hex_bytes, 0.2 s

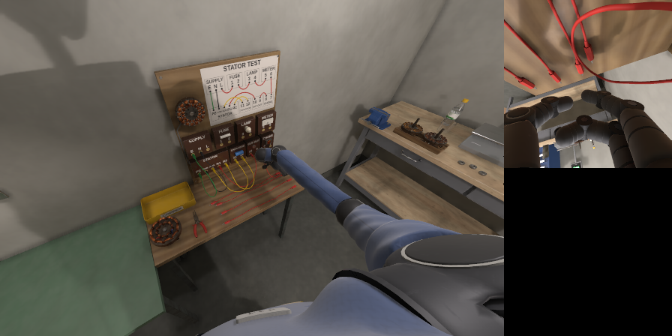R 212 840 838, 61 70 38, -25 -29 92, 1, tips 0 -36 170, 15 -2 169, -15 -25 120. Base. Head -20 45. Camera 930, 0 72 70, 100 0 0

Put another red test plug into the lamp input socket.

80584591E8A27CA89FFEA800800800800800800800800800800800800800800
